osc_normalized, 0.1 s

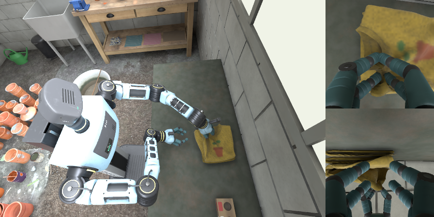R 486 100 872, 86 19 -47, -21 98 0, 30, tips 18 -23 131, 19 23 131, -19 23 131, -19 -23 131. L 634 125 923, 41 9 -91, 21 -98 0, 0, tips 18 4 131, 19 -5 132, -19 -3 129, -19 14 129. Base. Camera 486 -233 1805, -14 49 -86, 99 8 -11

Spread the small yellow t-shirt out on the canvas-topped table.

[0.000, 0.000, 0.000, 0.000, 0.000, 0.000, 0.46, 0.000, 0.000, 0.000, 0.000, 0.000, 0.000, 0.000, 0.000, 0.000, 0.000, 0.000, 0.000, 0.008, 0.002, -0.001, 0.000, 0.000, 0.000, 1.00, 0.000, 0.000, 0.000, 0.000, 0.000, 0.000, 0.000, 0.000, 0.000, 0.000, 0.000, 0.000, 0.000, 0.000, 0.000]
